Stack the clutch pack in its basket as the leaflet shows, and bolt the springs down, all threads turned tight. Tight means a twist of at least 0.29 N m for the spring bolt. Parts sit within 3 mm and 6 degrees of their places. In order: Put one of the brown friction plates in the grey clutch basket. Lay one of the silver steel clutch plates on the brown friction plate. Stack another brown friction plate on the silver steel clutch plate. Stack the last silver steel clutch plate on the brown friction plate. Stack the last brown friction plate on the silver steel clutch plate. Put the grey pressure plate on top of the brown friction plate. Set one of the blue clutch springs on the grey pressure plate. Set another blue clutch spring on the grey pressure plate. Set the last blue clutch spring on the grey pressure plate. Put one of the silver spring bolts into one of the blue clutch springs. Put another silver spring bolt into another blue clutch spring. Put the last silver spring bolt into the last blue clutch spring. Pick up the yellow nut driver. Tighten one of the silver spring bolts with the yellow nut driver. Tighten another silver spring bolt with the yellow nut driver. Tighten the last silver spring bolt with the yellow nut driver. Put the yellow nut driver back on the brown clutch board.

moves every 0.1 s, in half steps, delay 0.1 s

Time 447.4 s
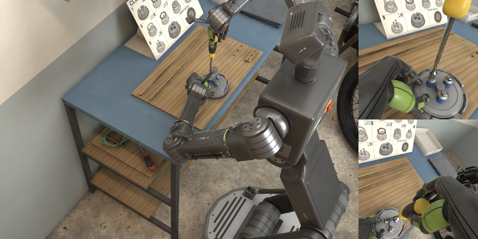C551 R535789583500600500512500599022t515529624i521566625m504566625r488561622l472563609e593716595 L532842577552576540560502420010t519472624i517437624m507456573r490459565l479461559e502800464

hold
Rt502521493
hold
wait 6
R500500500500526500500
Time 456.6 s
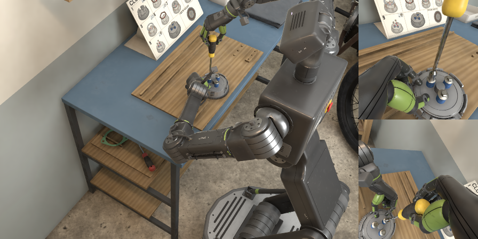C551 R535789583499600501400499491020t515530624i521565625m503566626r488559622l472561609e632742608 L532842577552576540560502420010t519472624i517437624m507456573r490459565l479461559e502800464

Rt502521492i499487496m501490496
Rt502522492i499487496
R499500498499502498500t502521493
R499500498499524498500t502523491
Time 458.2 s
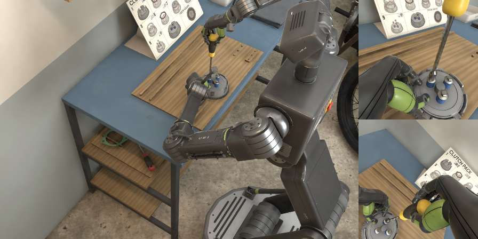C551 R535789583499600501409499542016t515533623i521562625m503567627r487558622l472559609e626738608 L532842577552576540560502420010t519472624i517437624m507456573r490459565l479461559e502800464

hold
R500500500t503530487m502484494r501500500
hold
hold
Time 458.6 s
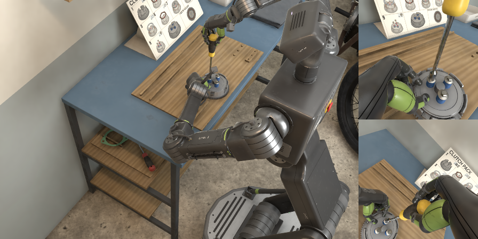C551 R535789583499600501409499542018t515533623i522563625m503568627r487558622l472558609e626738608 L532842577552576540560502420010t519472624i517437624m507456573r490459565l479461559e502800464

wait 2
R501500497499506498500
R499502498499530498500
R499502498500556500500
R499502498500568500500e434474493
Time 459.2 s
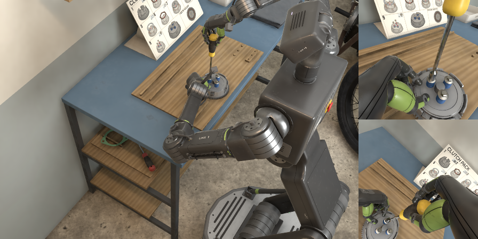C551 R535789583499600500416499555019t515532624i522563625m503569627r487558622l472558609e621737608 L532842577552576540560502420010t519472624i517437624m507456573r490459565l479461559e502800464

R497502499500566500500
R499502498500542500500
R500502500
R503502501
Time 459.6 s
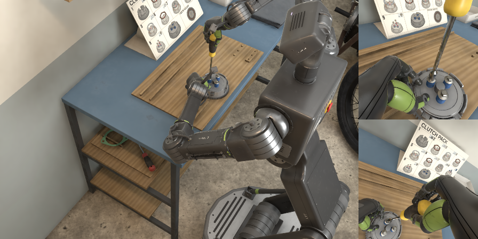C551 R534789583499600500442499581020t511531624i522562625m504570628r486561623l472558609e612734607 L532842577552575540559502420010t519471624i517437625m507456573r490459565l479461559e502800464

Rt509533486i498484494m501480492r501495499
Rt509531487i498485495m501482493
R501502496501496497500t509527490i498487496m501483494
R499502492501488497500t508525491i498489496
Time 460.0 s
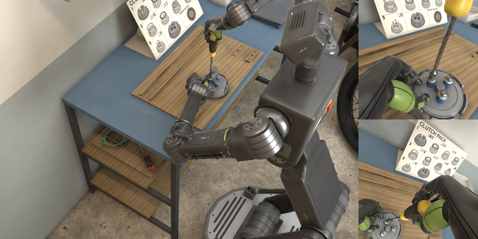C551 R535789583499600501441499581020t511531624i522562625m504570628r486561623l472558609e612734607 L532842577552576540559502420010t519471624i517437625m507456573r490459565l479461559e502800464

R501502489500482500500t508523492i498490496m501484494r501496499
R501502489498484501500t505517495i498492497m501488496r501498499
R502502493500490500500t500506498i499497499m500496499r500501500
Rt498499500i500501500m500502500r500503500l500501500
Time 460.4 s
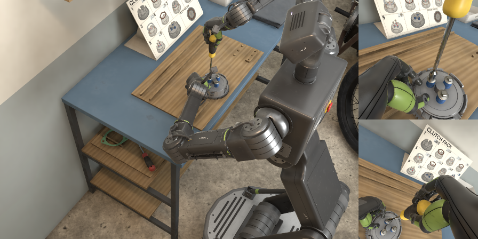C551 R534789581499600501432499574021t514530624i522563625m504569627r487558622l472558609e614734607 L532842577552576540559502420010t519471624i517437625m507456573r490459565l479461559e502800464

Rt498497500i500502500m500504500r500505501l500504500
Rt499495500i500504500m500505500r500505500l500506500
Rt501490500i499509500m500507499r500514500l500515500
Rt502493500m500502499r501511499l499512500
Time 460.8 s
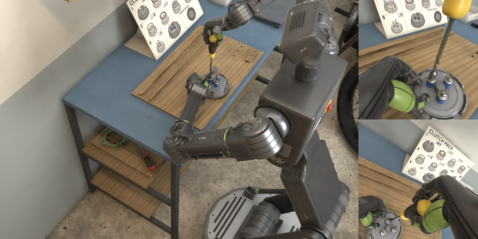C551 R534790581500600501432499573029t512526624i522567626m503574627r486564623l472564609e614735607 L532842577552576540559502420010t519471624i517437625m507456573r490459565l479461559e502800464

Rt502496500i499504500m501498498r501508499l500509500
R499498498500498500500t501496500i499504500m501500499r501506499l501507500
R500498500500484500500t501496500i500504500m500502499r500505500l501506500
R503498501500470500500
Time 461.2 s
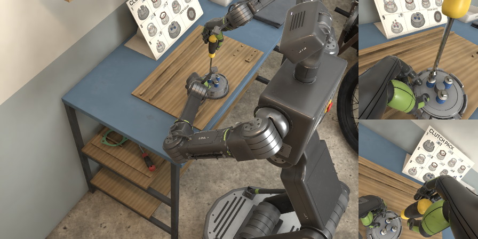C551 R534790581500600501430499572041t514519624i521575626m504575626r487576622l472577610e615735607 L532842577552576540560502420010t519471624i517437625m507456573r490459565l479461559e502800464

R503498501500464500500r500501500
R503498501500464500500t500502500i500499500m500499500r500497500l500498500
R501498502500464500500t500507500i499496500m500498500
R501498502500466500500t500502500i500497500m500497500
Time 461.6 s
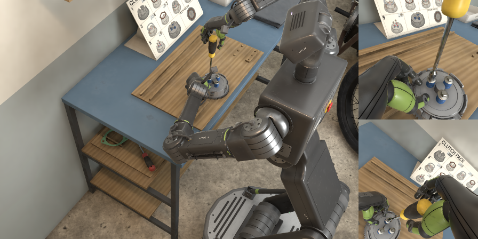C551 R535790582500600501414499551044t515518624i521577626m504577625r487576622l473578610e623738608 L532842577552576540560502420010t519471624i517437625m507456573r490459565l479461559e502800464

R503498501500478500500t500506499i500496499
R502498499t500498500i500500499m500499500
Ri500501500
hold
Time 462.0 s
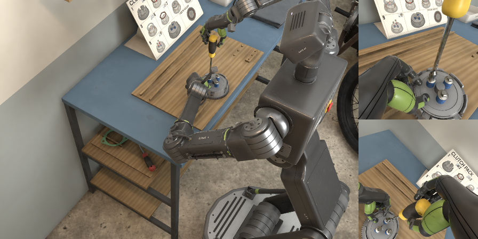C551 R535790582499600501408499539037t515522624i521573625m504574625r487575622l473577610e626739608 L532842577552576540560502420010t519472624i517437625m507456573r490459565l479461559e502800464

hold
R501498502r500498500l500497500
R500498506t500506500i500497500m500498500r500494500l500494500
Rt500504500i500495500m500495500r500495500l500497500
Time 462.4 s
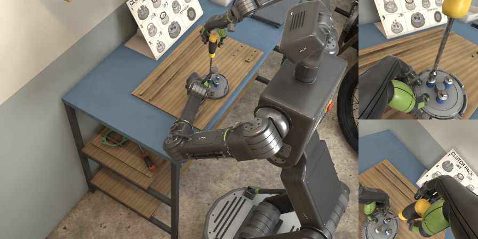C551 R535790583499600501408499539038t515521624i521574625m504574625r487572622l472574610e626739608 L532842577552576540560502420010t519472624i517437625m507456573r490459565l479461559e502800464

Rt500504500i500495500r500494500l500496500
Rt500504500i500495500m500495500r500494500l500496500
Ri500495500m500495500r500494500
Rt500504500i500495500m500495500r500494500l500495500
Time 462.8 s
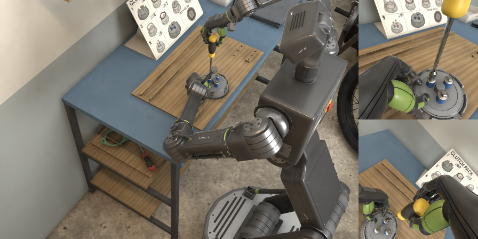C551 R535790583499600501408499539027t515526624i521568626m504567625r487565622l472570610e626739608 L532842577552576540560502420010t519472624i517437625m507456573r490459565l479461559e502800464

Rt500499500i500499500m500495500r500494500l500495500
Rm500495500r500494500l500494500
Rt501510497i500494498m500498499r500499500l500495500
Rt502525493i499487497m500497498
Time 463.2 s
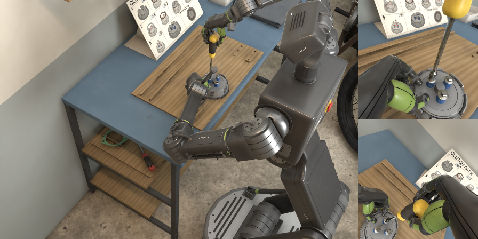C551 R535789583499600501408499539026t515524625i521567626m504563626r487558622l472564610e626739608 L532842577552576540560502420010t519472624i517437625m507456573r490459565l479461559e502800464

Rt503535487i499482494m501494496
Ri499481493m501491496
Ri499479493m501489496r500499500
hold
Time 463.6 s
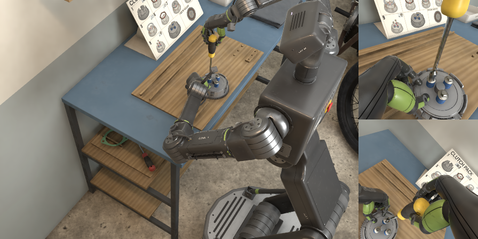C551 R535790583499600501408499539021t515530624i521566626m504565625r487560622l472562610e626739608 L532842577552576540560502420010t519472624i517437625m507456573r490459565l479461559e502800464

hold
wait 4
R501500497500538500500e472480499
R503500497500570500500
R501500497500554500500
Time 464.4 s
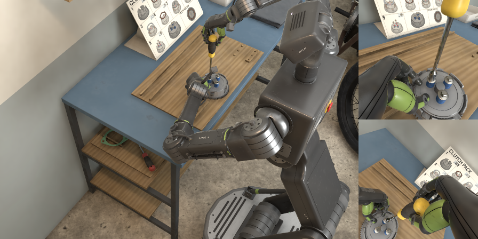C551 R535789583499600500413499549022t515529624i521567626m504566626r487559622l472562610e624738608 L532842577552576540560502420010t519471624i517437625m507456573r490459565l479461559e502800464

Rt507531487i499478492m500486495r500499500l500498500
hold
Rt511532488
R501500497500506500500
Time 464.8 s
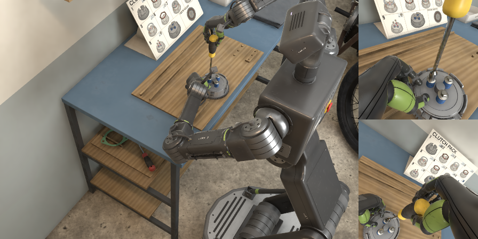C551 R535789583499600501426499568021t511530624i522565626m504566626r487558622l472560610e619736608 L532842577552576540560502420010t519471624i517437625m507456573r490459565l479461559e502800464

R499500498500524500500
R499500498500540500500t512533487i498480493
R499500498500532500500t511534486i498480493m500485494r500498500l500499500
hold
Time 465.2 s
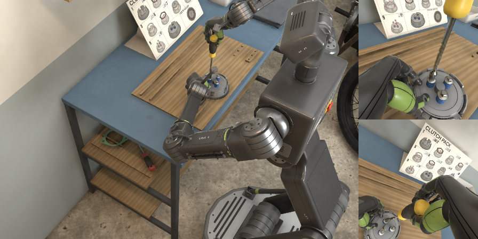C551 R535789583499600501440499580020t509529624i523563625m504566626r487558622l472560610e613734607 L532842577552576540559502420010t519471624i517437625m507456573r490459565l479461559e502800464

Rt515534486m500484494
hold
Rt517535485
hold
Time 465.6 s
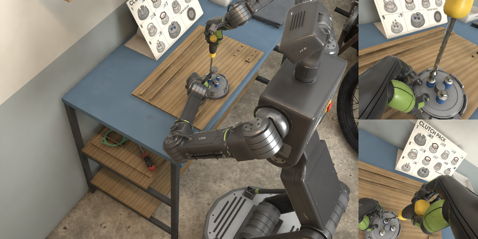C551 R535789583499600501442499581020t510530624i523562626m504566626r487556622l472559610e613734607 L532842577552576540559502420010t519471624i517437625m507456573r490459565l479461559e502800464

R499500498500504500500t507535485m501486495r500499500l500499500
R502500499499514498500
R502500499499522498500t502532486i497481493l500499500
R502500499500516500500
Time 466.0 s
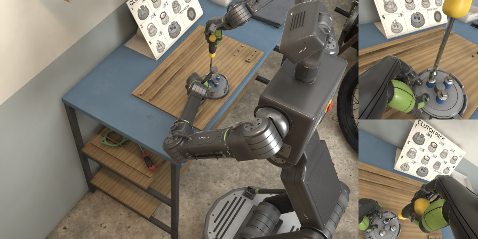C551 R536789583500600501447499585016t515533624i523562626m503566627r487555622l472558610e610734607 L532842577552576540559502420010t519471624i517437625m507456573r491459565l479461559e502800464

Rm501484494
Rt506532486
hold
hold
R500500500499486498500t507531487i497481493m502484494
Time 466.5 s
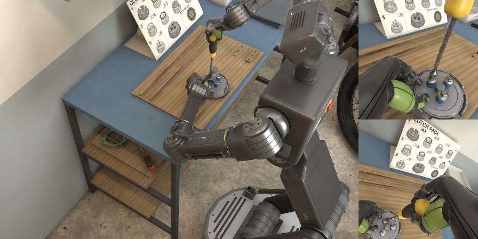C551 R536789583499600501451499587019t514531624i523563626m502567627r487555622l472557610e609734606 L532842577552576540559502420010t519471624i517437625m507456573r490459565l479461559e502800464

R500502500499472498500t505523492i497486495m502488496
R502502499500480500500t501508498i499495499m501496499
R501500497500492500500t498497500i500502500m500503500r500501500l500501500
Rt498495500i501503500m500505500r500504500l500504500
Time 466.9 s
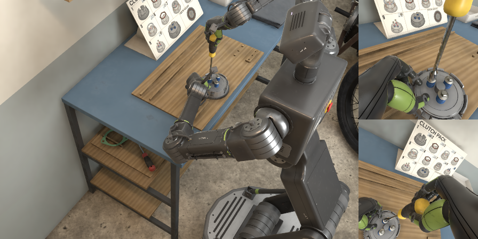C551 R536789583500600501440499580018t516531624i523563626m503566627r487555622l472557610e613735607 L532842577552576540560502420010t519471624i517437625m507456573r490459565l479461559e502800464

Rt498495500i501505500m500506500r500506500l500506500
Rt499489500i499510499m501509499r500512500l500515500
Rt500492500i498508499m501505498
R502498499t501496500i498504499m501500498r500509500l501509500
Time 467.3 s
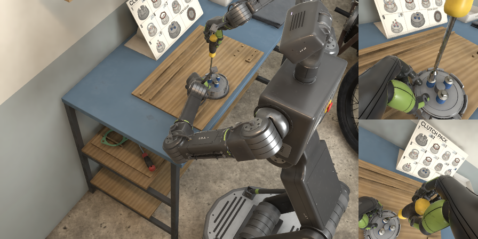C551 R536790583500600501440499580036t514523624i523571626m503575627r487564622l472569610e613735607 L532842577552576540559501420010t519471624i517437625m507456573r490459565l479461559e502800464

R502498499500496500500t501496500i499504500m501501499r500510500l501508499
R499498498500478500500t501496500i499504500m501502500r500510500l500507499e524500502
R499498498500458500500i499503500m500503500
R502498499500450500500l500502500
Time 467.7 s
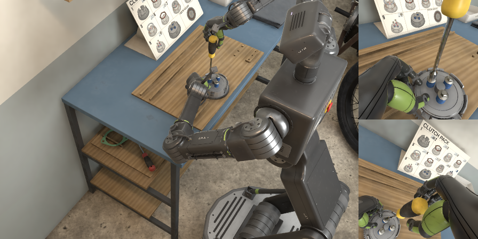C551 R536790583500600501434500575043t515518624i522576625m504576625r487575622l473578609e615735607 L532842577552576540559502420010t519471624i517437625m507456573r490459565l479461559e502800464

R502500499500448500500t500501500m499500500r500497500l500497500
R500498500500448500500t500507500i500498500m500498500
R499498498500452500500t500503500i500497500m500497500
R499498498501470502500t500506500i500497500m501498500
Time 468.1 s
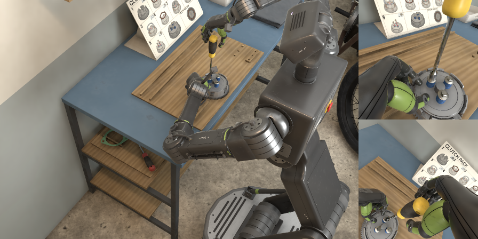C551 R536790583500600501409500541041t515520624i521576625m504576625r487575622l472577609e627739608 L532842577552576540560502420010t519471624i517437625m507456573r490459565l479461559e502800464

Rt500498500
R499498498500498500500m500499500
hold
hold
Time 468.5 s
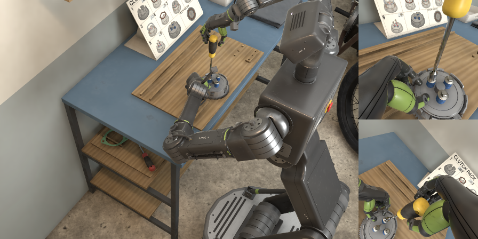C551 R536790583500600501405499533039t515520624i521574625m504575625r487575622l472577609e629740608 L532842577552576540559502420010t519471624i517437625m507456573r490459565l479461559e502800464

hold
R501498497r500498500l500498500
R501498496t500507500i500497500m500498500r500494500l500494500
Rt500504500i500496500m500495500
Rt500504500i500496500r500494500l500494500
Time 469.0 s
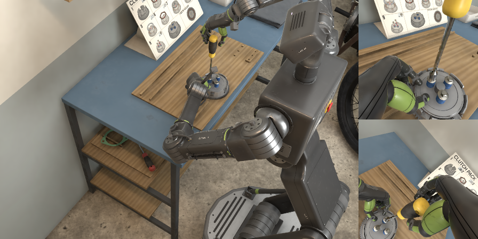C551 R536789583499600501405499533033t515523624i521572625m504572625r487570622l472572609e628740608 L532842577552576540559502420010t519471624i517437625m507456573r490459565l479461559e502800464

R499498498t500504500i500496500m500495500r500494500l500495500
Ri500496500m500495500r500494500l500495500
Rt500504500i500496500m500495500r500494500l500495500
Rt500499500i500501500m500495500r500494500l500495500
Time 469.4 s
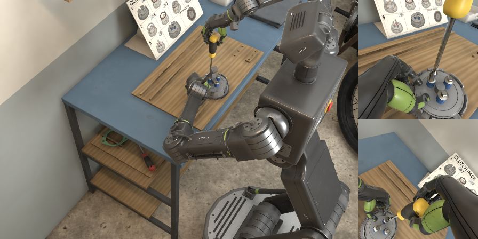C551 R536789583499600501406499533026t515525624i521568626m504566625r487563622l472566609e628740608 L532842577552576540560502420010t519471624i517437625m507456573r490459565l479461559e502800464

Ri500501500m500495500r500494500l500495500
Rt500509498i500495499m500499499r500500499l500499500
Rt502523494i500488497m500497498
Rt502523493
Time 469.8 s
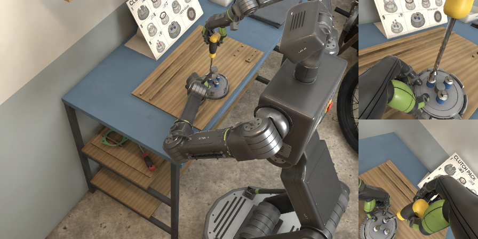C551 R536789583499600501406499533025t515526624i521568625m504564625r487559621l472562609e628740608 L532842577552576540560502420010t519471624i517437625m507456573r490459565l479461559e502800464

Rt502522494i499488497m501494498
Rt502522493i499486496m501492497
Rt503523492i499484496m500491497r500499501l501499500
Rm500491497
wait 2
R501498497499542498500
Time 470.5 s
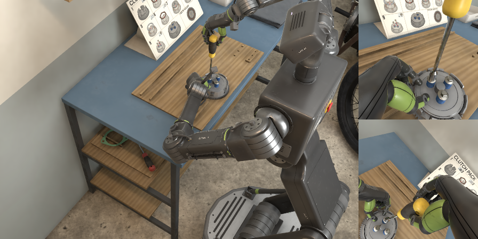C551 R536789583499600501405499533023t515529624i521568626m504565625r487560622l473562609e628740608 L532842577552576540559502420010t519471624i517437625m507456573r490459565l479461559e502800464

R501498497498578501500
R497498497501560502500t503525491i499483495
Rt508529490m501489496
Rt511532487i499483494m500487495
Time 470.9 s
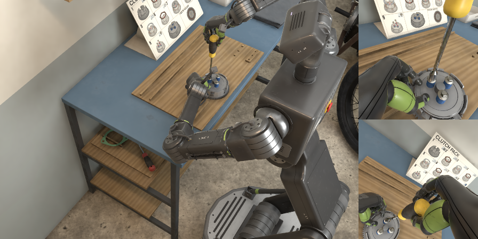C551 R535789583499600501424499565022t509529624i521566625m504566626r487560622l473562609e620738608 L532842577552575540559502420010t519471624i517437625m507456573r490459565l479461559e502800464

R504498499500502500500t512532487m500487495
Rt513532487
hold
hold
R499498498
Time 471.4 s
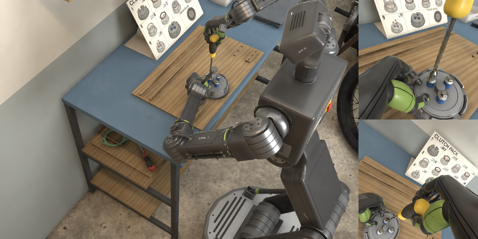C551 R536789583499600501424499565022t510529624i522566625m504566626r487560622l473562609e620738608 L532842577552576540559502420010t519471624i517437625m507456573r490459565l479461559e502800464

R499498498499506498500t514532487
R499498498499522498500
R499498498500538500500
R499498498500530500500t516533487
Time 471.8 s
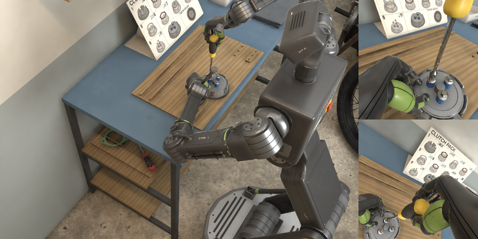C551 R536789583500600500431499572022t509529624i522565625m504566626r487560622l473562609e618737608 L532842577552576540559502420010t519471624i517437625m507456573r490459565l479461559e502800464

R502498499500514500500
Rt520533486m500485494
hold
Rt521533486i497484494
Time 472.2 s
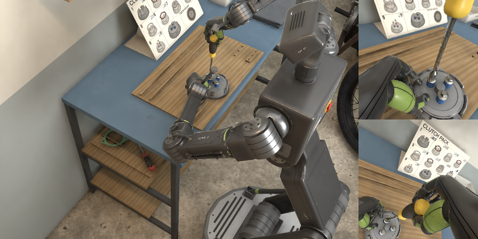C551 R536789583499600501437499578022t508529623i522564625m504567626r487560622l473562609e614736608 L532842577552576540559502420010t519471624i517437625m507456573r490459565l479461559e502800464

hold
Rt522533485
R499498498500508500500
R499498498500516500500
R502498499500516500500
Rt517533486
